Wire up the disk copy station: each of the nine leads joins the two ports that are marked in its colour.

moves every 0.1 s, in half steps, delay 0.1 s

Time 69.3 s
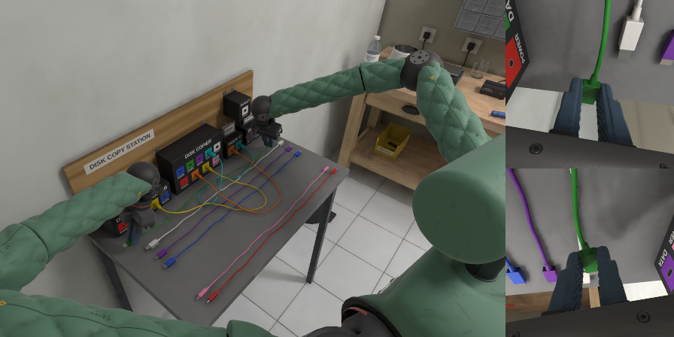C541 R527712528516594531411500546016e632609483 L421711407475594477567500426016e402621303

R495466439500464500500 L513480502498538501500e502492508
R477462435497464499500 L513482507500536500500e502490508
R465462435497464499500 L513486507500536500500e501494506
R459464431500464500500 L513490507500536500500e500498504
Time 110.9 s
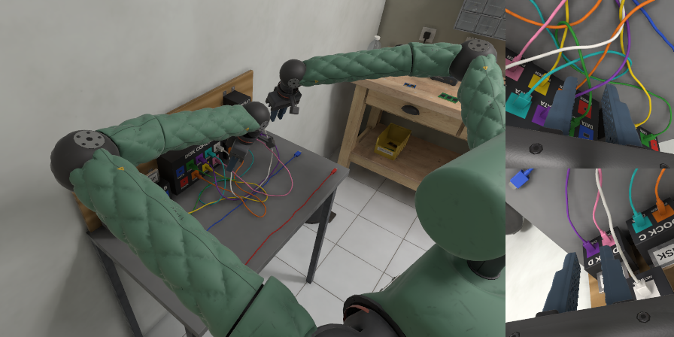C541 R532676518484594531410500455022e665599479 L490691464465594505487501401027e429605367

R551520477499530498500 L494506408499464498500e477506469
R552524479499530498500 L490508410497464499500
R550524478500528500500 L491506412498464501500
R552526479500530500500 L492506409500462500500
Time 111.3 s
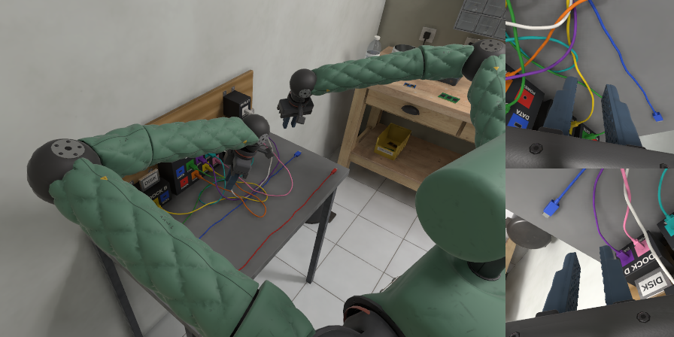C541 R542681514491594533403500474022e670599478 L489693447466594496511500401027e424605360

R552524479499530498500 L493506411500462500500
R552524479499528498500 L492508409499464498500e477510460
R551524477500528500500 L492508409499464498500
R551524477500530500500 L495506410500464500500
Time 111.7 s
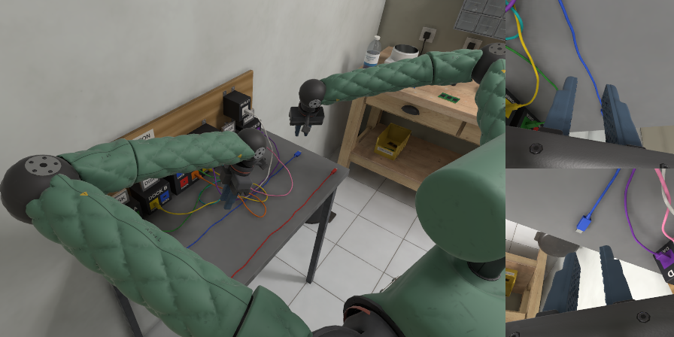C541 R554687510499594534400500496022e677601476 L487695427468594487539500408027e418606350

R552524479500530500500e511510499 L495508410498462501500
R550524478499530498500 L495508410497462499500
R548524479499530498500 L494508412499464498500e475514445
R550528480500530500500 L493510411500464500500e476514442
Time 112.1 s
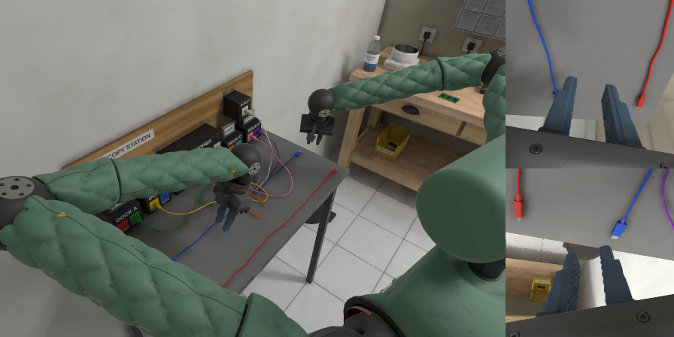C541 R565693506506594533402500519022e682603475 L486697408473594478563500422027e412608338

R549528481500528500500 L494512417500464500500e477520444
R548532479500530500500 L494518417500462500500e477524440
R544536481500530500500e510532506 L492526421500462500500e479528439
R541536483499528498500e514554509 L491530428500464500500e481532442
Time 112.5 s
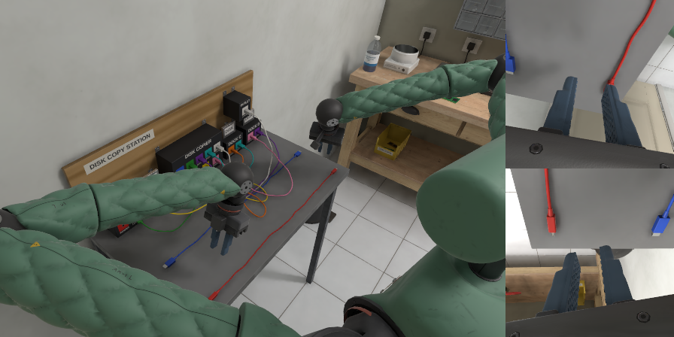C541 R577701501514594531410500543022e689608474 L485701387481594472584500446027e406613320

R538538486499528498500e511552508 L492536430497464499500e482536444
R533538489500526500500 L494538438497468499500e483536448
R523528492502520499500 L494530451500474500500e489528458
R514516492502512499500 L496520466500482500500
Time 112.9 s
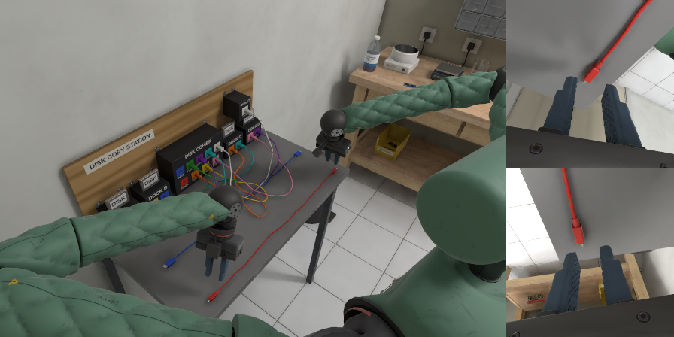C541 R585709499520594527420500560022e693616475 L483709373489594467595500469027e402619307

R506506494 L498510483
R504500498 L500502496500498500500
hold
hold
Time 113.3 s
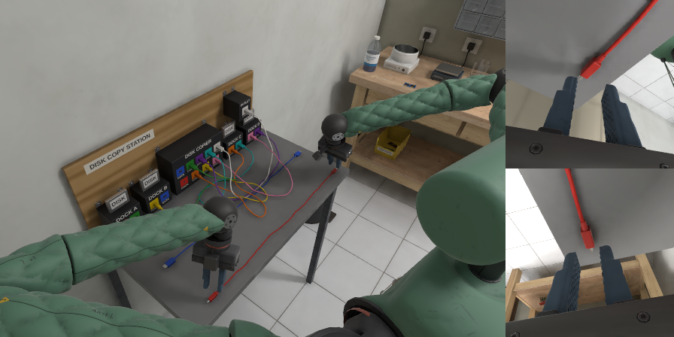C541 R586711498522594527422500563022e693616475 L483711370491594466597500474027e402621305

hold
hold
R502496499 L504498498
hold
hold
